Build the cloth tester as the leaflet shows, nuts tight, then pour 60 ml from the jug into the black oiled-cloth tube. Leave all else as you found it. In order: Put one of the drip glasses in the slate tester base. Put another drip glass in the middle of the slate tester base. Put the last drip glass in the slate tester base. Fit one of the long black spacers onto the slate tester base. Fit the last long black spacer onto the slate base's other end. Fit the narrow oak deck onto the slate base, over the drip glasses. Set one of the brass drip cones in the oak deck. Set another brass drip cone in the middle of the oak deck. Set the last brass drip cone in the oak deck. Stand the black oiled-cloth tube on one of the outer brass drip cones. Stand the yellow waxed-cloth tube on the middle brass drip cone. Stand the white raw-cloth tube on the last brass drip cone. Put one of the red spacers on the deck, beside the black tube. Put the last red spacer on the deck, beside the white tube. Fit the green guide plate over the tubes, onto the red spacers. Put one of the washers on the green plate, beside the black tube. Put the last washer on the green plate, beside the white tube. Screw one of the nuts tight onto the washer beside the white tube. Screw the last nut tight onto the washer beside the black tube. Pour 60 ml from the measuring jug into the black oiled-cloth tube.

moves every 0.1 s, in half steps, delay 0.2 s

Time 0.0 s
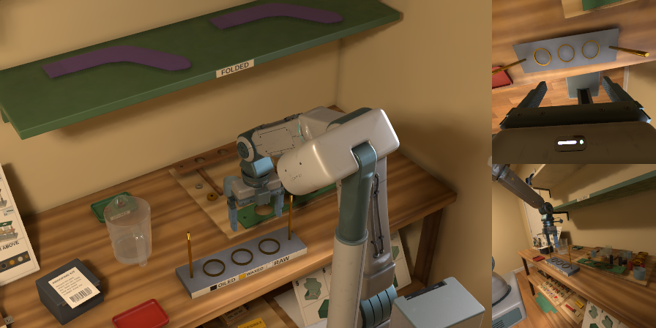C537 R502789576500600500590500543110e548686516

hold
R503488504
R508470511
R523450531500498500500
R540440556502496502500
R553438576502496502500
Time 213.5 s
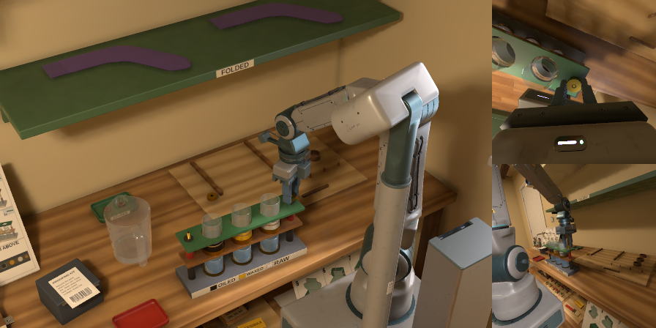C537 R524790599500600500562500578027e576685545

R500500498500608502500
R500500498500602502500
R500500498500578500500
R500500498500554500500
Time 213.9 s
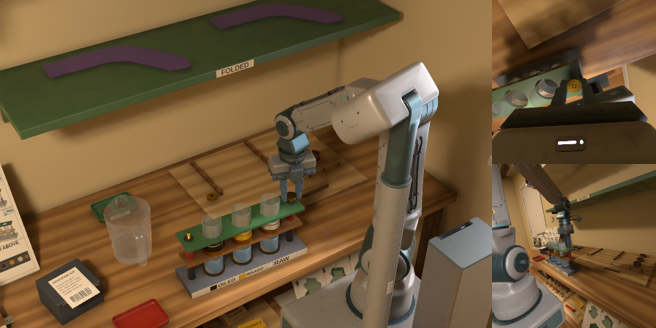C537 R524790599500600500599500515027e575685545

R498500498500540500500
R498500498500536500500
R498500498500534502500
R498500498500540502500
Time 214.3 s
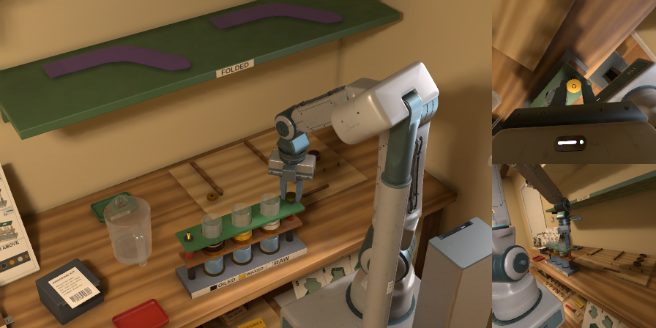C537 R524790599500600501596500472027e575685545

R498500498500562500500
R498500498500588500500
R498500498500602502500
R498500498500606502500
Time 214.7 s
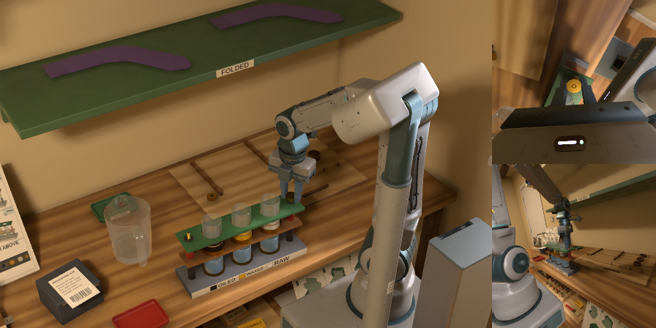C537 R524790599501600501578500437027e575685545

R498500498500606502500
R498500500500604502500
R496500501500590502500
R496500501500564500510
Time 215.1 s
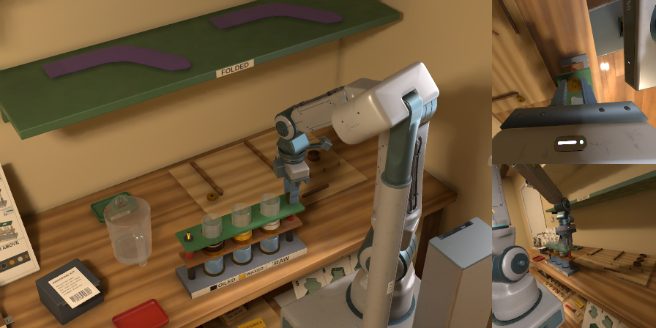C537 R525790599501600500525500403027e575685545

R498500500500514500500
R500500500500464500500
R502498500500422502500
R500498500500398500500
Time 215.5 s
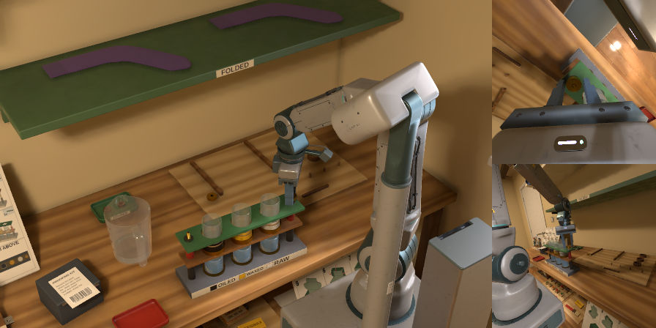C537 R524790599501600500482500402037e574685545

R500500500500386500500
R500500500500384500500
R500500500500384500500
R500500500500384500500
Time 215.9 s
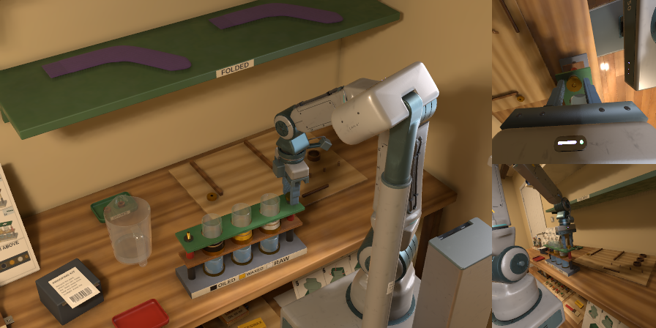C537 R524790599500600500553500415037e575685545

R500500500500384500500
R500498500500384500500
R500498500500384498500
R500500500500384498500
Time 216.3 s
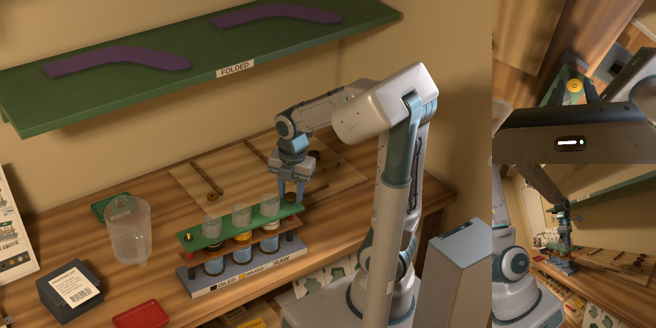C537 R524790599500600500595500469037e575685545

R500500500500384500500e505500507
R502500500500384500500
R500498500500382500500
R500500502500384498500
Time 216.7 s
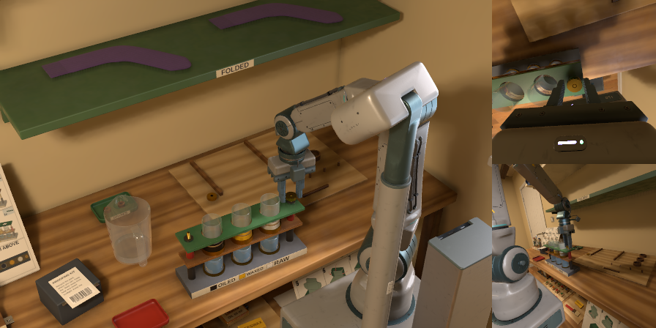C537 R524790599500600500588500547037e575685545

R500500500500384498500
R502500500500384500500
R500498500500384500500
R500498500500384500500
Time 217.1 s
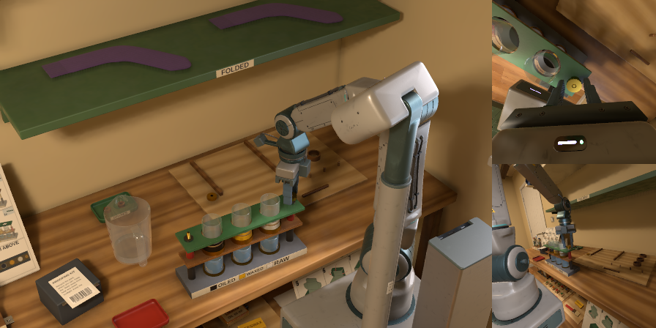C537 R524790599500600500527500596037e576685545

R500500500500384500500
R500500500500384500500
R500500500500384500500
R500500500500386500500
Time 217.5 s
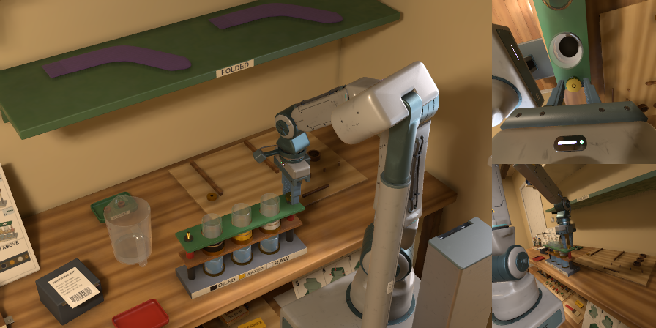C537 R524790599500600500441500581037e576685546

R500500500500404500500
R500498500500426500500
R500498500500458500500
hold
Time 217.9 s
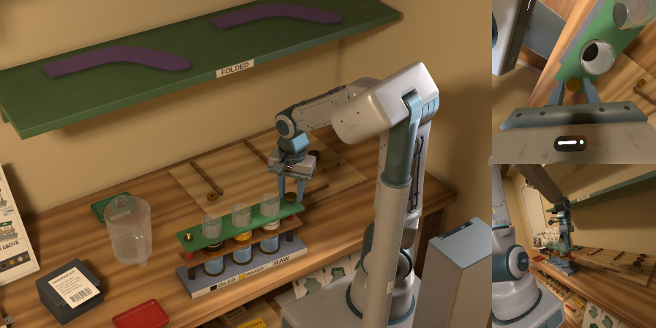C537 R524790599500600500404500528037e576685546

hold
hold
R500500500500526500487
R500500500500552500500
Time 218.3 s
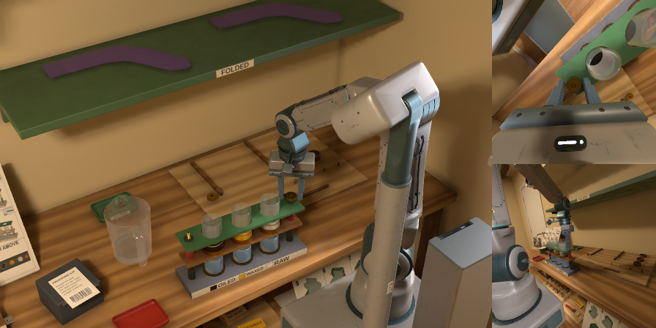C537 R524789599500600500400500510037e576685546

R500500500500582500500
R500500500500602500500
R500502500500614500497
R500502500500616500500
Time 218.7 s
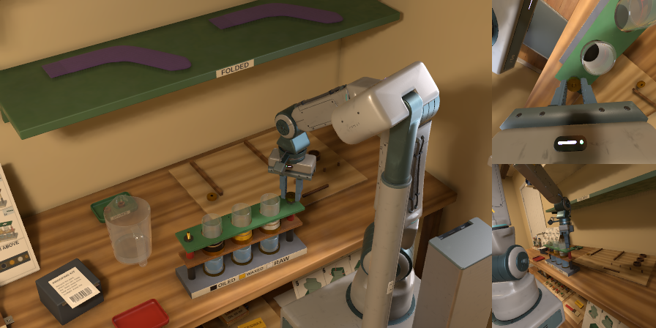C537 R524789599500600500408500540027e576685546

R500502500500616500500
R500502500500616500500
R500502500500616500500
R500502500500616500500
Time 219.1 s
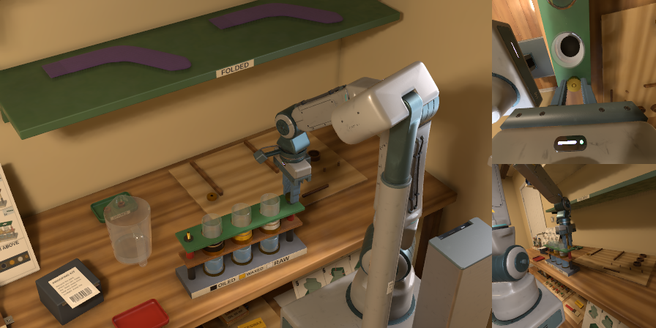C537 R524789599500600500474500597027e576685545

R500502500500618500500
R500502500500618500500
R500502500500616500500
R500502500500616500500
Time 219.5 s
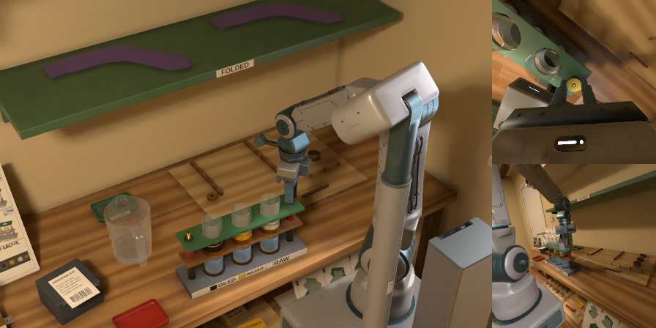C537 R524789599500600500552500586027e575685545

R500502500500616500500
R500502500500616500500
R500502498500616500500
R500502498500616500500
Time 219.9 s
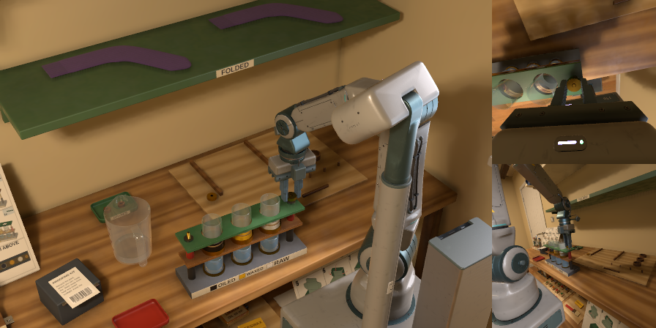C537 R524789599500600500597500523027e575685545

R500502498500616500500
R498502498500616500500
R498502498500616502500
R498502500500616502500
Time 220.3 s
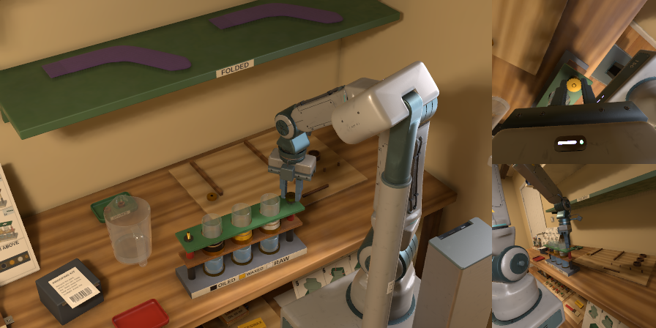C537 R524790599500600500584500446027e575685544

R498502500500618502500
R498502500500614500500
R498502500500596500500
R498502500500570500510
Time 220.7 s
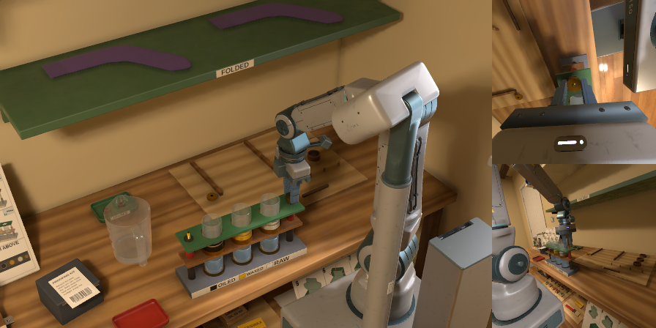C537 R525790599500600500529500404027e574685544

R498502500500518500500
R498502500500466500500e507502505
R500500500500422500500
R500498498500396500500
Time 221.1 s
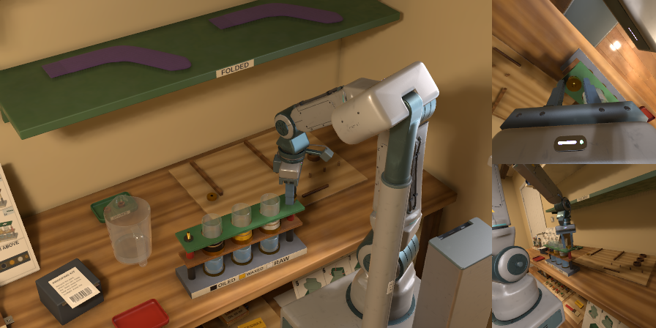C537 R524790599501600500482500402037e574685544

R500498500500386500500
R500500500500384500500
R500500502500384500500
R500500502500384500500
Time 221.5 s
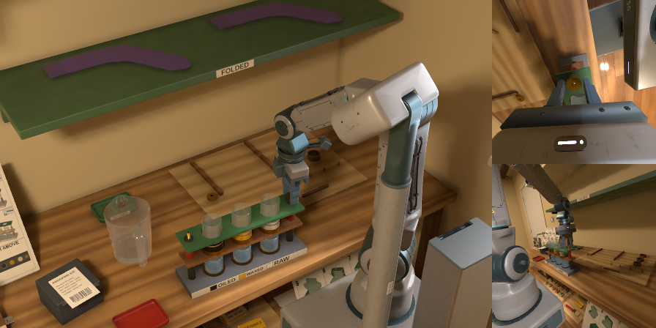C537 R524790599500600500553500415037e575685545

R500500500500384500500
R500500500500384500500
R502500500500382500500
R500500500500384498500
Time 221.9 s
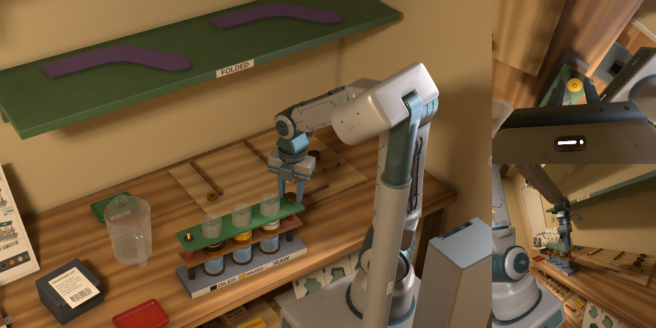C537 R524790599500600500598500479037e576685545

R500500500500384498500
R500500500500384500500
R500500500500384500500
R502500500500384500500
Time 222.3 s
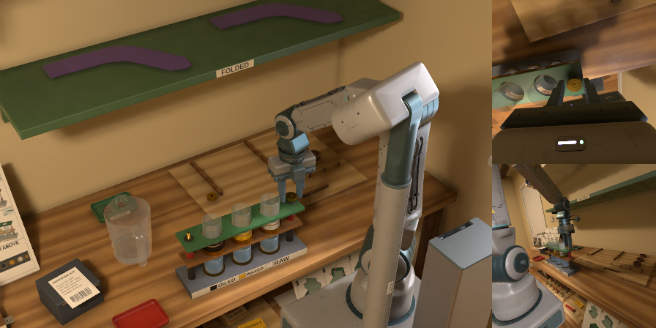C537 R524790599500600500588500547037e576685545

R500500500500384498500
R500500500500384498500
R500500500500384500500
R500500500500384500500
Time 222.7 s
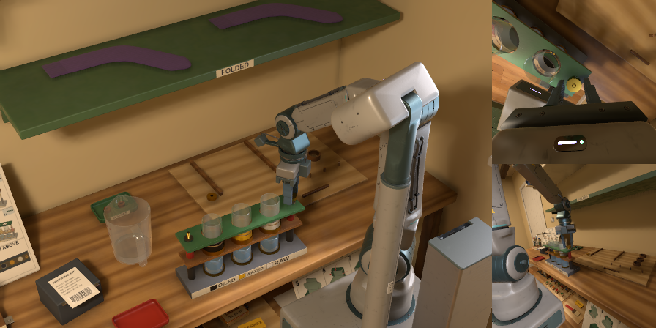C537 R524790599500600500518500598037e576685545

R500500500500384500500
R500500500500384500500
R500500500500384500500
R500500500500386500500
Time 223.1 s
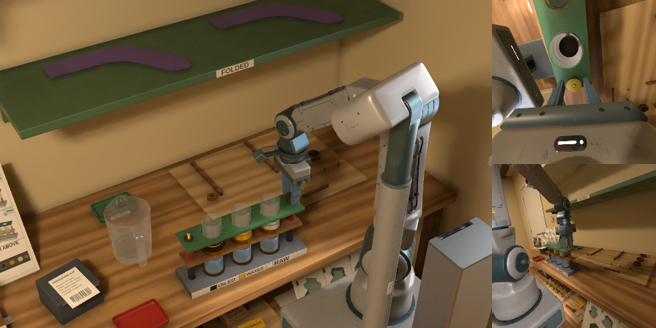C537 R524790599500600500450500587037e576685545

R500500500500404500500e505500507
R500500500500426500500
R500500500500458500500
hold
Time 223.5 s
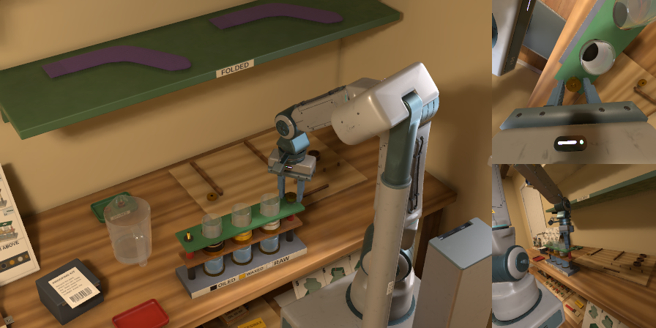C537 R524790599500600500404500529037e576685546

R500500500500498500500
hold
hold
R500500500500526500487
R500500500500552500500
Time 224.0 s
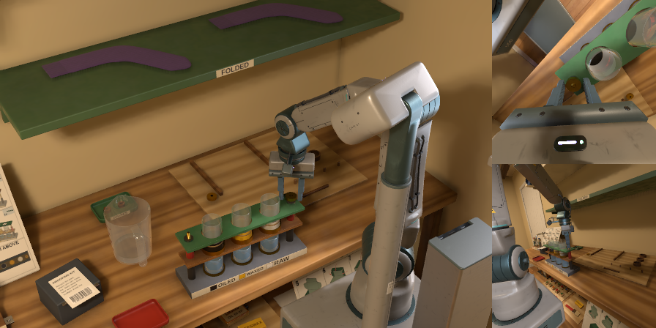C537 R524790599500600500400500510037e577685546

R500500500500582500500
R498500500500602500500
R500500500500614500500
R500500500500612500496
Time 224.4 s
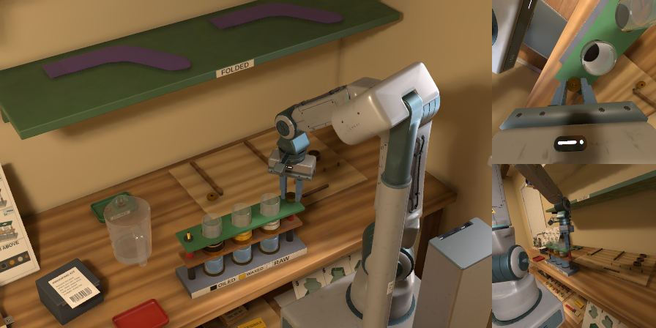C537 R524790599500600500408500540027e576685546

R500500500500588500500
R500500500500560500500
R500500500500542500500
R500500500500538500500
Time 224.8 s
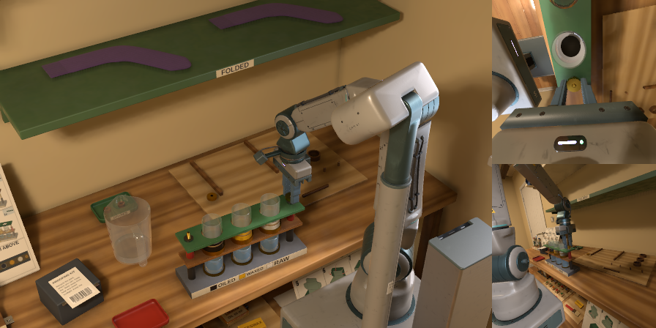C537 R524790599500600500463500593027e576685546

R500500500500538500500
R500500500500542500500
R500500500500568500500
R500500500500596500500
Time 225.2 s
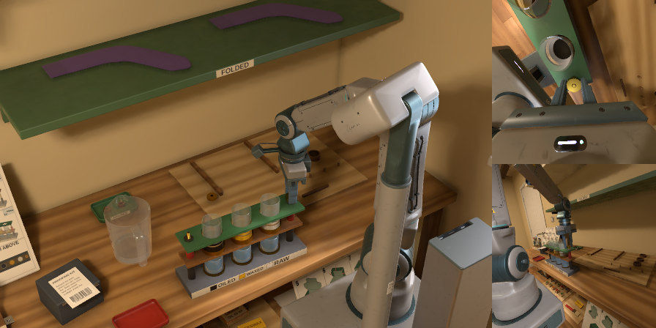C537 R524790599500600500489500599027e576685546

R500500500500612500500
R500500500500616500500
R500500500500616500500
R500500500500616500500
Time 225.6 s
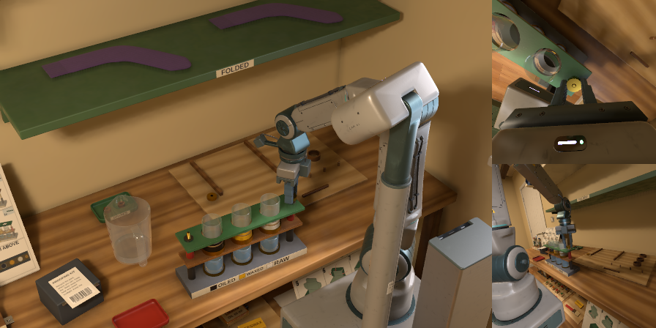C537 R524790599500600500552500586027e576685545

R500500500500616500500
R500500500500616500500
R500500500500616500500
R500500500500616500500
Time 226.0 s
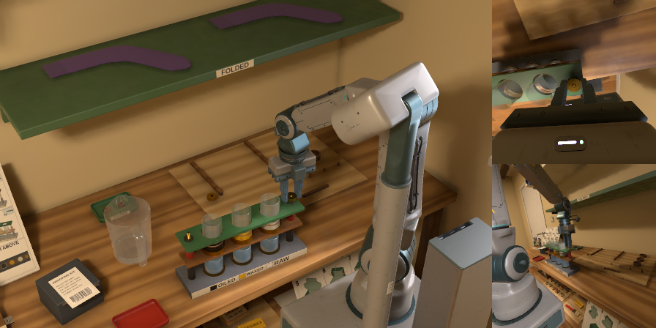C537 R524790599500600500597500522027e575685545

R500500500500616500500
R498500500500612500500
R498500500500588500500
R498500500500560500500
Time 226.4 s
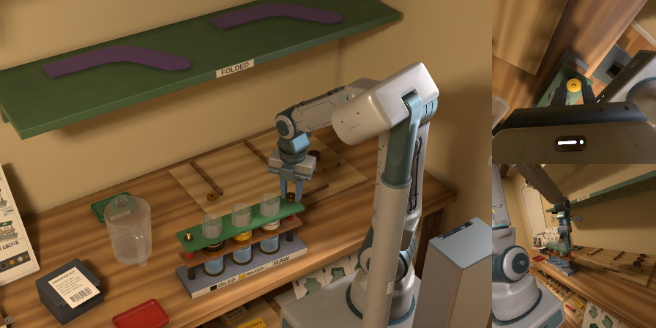C537 R524790599500600500584500446027e575685545

R498500500500542500500
R498500500500538500500
R498500500500538500500
R498500500500542500500
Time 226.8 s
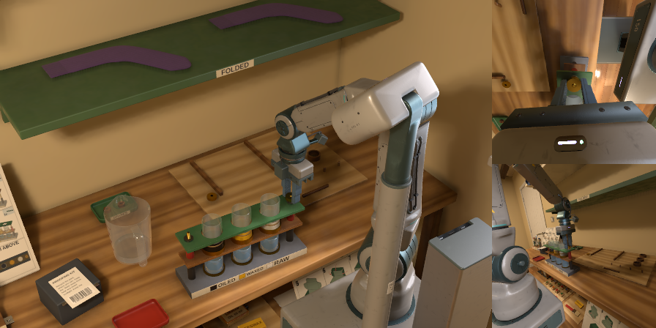C537 R524790599500600500555500416027e575685545

R498500500500568500500
R498500500500592500500
R498500500500592500500
R498500500502568500510
